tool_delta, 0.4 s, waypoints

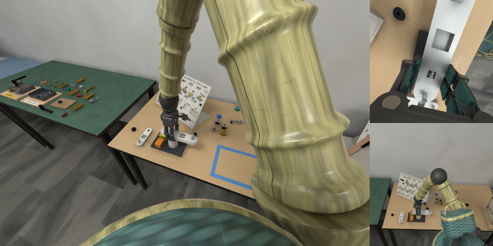R -70 579 499, 0 100 1, -36 1 -93, 48. Base. Head -16 45. Camera 698, 0 71 71, 100 0 0

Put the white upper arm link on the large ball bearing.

R500500503500500500490 B500500500 E501500
